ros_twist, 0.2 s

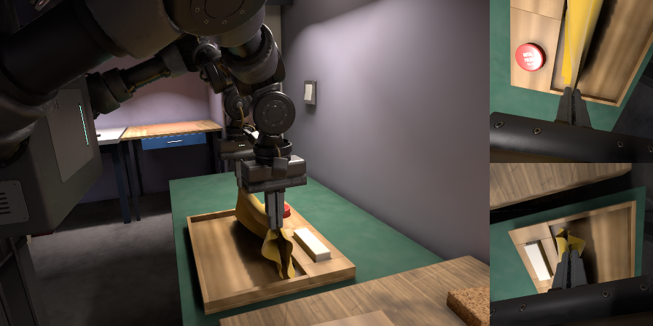R 513 -184 128, 0 0 -100, -100 -6 0, 3. L 498 63 128, 0 0 -100, -100 -6 0, 2. Base. Camera 362 -684 393, 19 95 -27, 98 -21 -6

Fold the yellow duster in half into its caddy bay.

right_twist: {linear: {x: -0.104, y: -0.006, z: -0.103}, angular: {x: 0.00, y: 0.00, z: 0.00}}
right_gripper: {position: 0.006}
left_twist: {linear: {x: -0.106, y: -0.006, z: -0.099}, angular: {x: 0.00, y: 0.00, z: 0.00}}
left_gripper: {position: 0.000}
cmd_vel: {linear: {x: 0.000, y: 0.000}, angular: {z: 0.00}}
